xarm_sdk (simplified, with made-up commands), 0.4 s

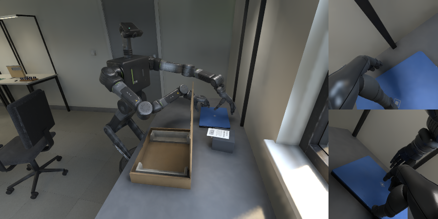R 531 157 73, 25 16 -96, 80 53 29, 45, tips 15 5 124, 15 88 125, 6 44 74, -10 40 66, -21 39 59. L 671 184 69, -19 -12 -97, -93 -31 22, 96, tips 15 12 123, 21 -106 124, 4 -106 125, -12 -107 122, -28 -104 102. Base. Camera 890 -864 611, -51 73 -45, 84 54 -7
right.set_servo_cartesian([530.7, 157.4, 73.3, 163.0, 0.3, 123.6])
right.set_gripper_position(402)
right.move_thumb(15.2, 5.4, 124.3)
right.move_index(15.1, 88.1, 125.0)
right.move_middle(6.3, 43.6, 74.0)
right.move_ring(-9.8, 39.8, 65.6)
right.move_little(-20.9, 38.9, 59.3)
left.set_servo_cartesian([671.2, 184.4, 69.5, 167.4, -2.9, -70.8])
left.set_gripper_position(850)
left.move_thumb(15.3, 12.2, 122.6)
left.move_index(21.1, -105.9, 124.2)
left.move_middle(4.1, -106.1, 125.5)
left.move_ring(-12.3, -106.5, 122.0)
left.move_little(-28.3, -104.1, 102.4)
base.move(0.0, 0.0, 0.0)

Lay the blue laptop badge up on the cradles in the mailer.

right.set_servo_cartesian([535.8, 158.9, 34.6, 163.0, 0.3, 123.6])
right.set_gripper_position(404)
right.move_thumb(15.1, 5.1, 124.3)
right.move_index(15.1, 88.2, 125.0)
right.move_middle(6.3, 43.5, 73.8)
right.move_ring(-9.8, 39.7, 65.6)
right.move_little(-21.4, 38.8, 59.0)
left.set_servo_cartesian([667.1, 182.7, 30.2, 167.5, -2.9, -70.8])
left.move_thumb(15.3, 12.5, 123.6)
left.move_index(21.1, -106.0, 124.3)
left.move_middle(4.1, -106.3, 125.5)
left.move_ring(-12.3, -106.5, 122.1)
left.move_little(-28.0, -103.5, 103.3)
